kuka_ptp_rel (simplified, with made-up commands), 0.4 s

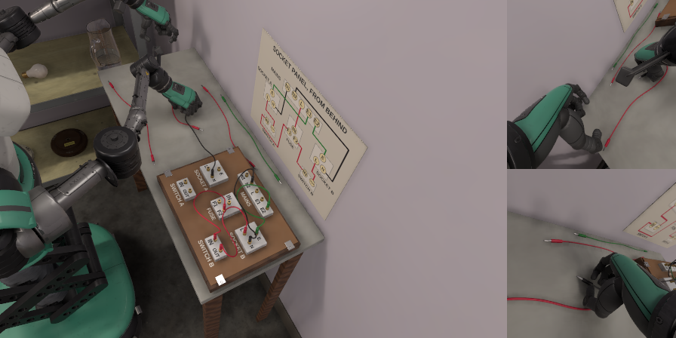R joints 101 -21 -93 45 51 -89 101, 606 168 3, 5 6 -100, 85 -53 1, 5, tips 17 32 106, 18 62 108, 6 43 74, -10 40 66, -22 39 60. L joints 85 66 -48 87 86 -77 -9, 604 368 139, -1 1 -100, -91 42 1, 37, tips 15 -11 113, 15 -82 113, 6 -43 74, -10 -40 66, -22 -39 60. Torso joints 152. Base. Camera 312 -644 900, 35 46 -82, 87 -48 10

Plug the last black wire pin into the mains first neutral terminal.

R: PTP_REL {A1 -1.47, A2 -0.36, A3 -0.07, A4 -1.49, A5 -1.15, A6 1.11, A7 -0.44}
R: GRIP(5.3)
L: PTP_REL {A1 -0.23, A2 -0.05, A3 -0.10, A4 -0.13, A5 -0.02, A6 0.21, A7 -0.11}
SET_torso({t1 1.2})
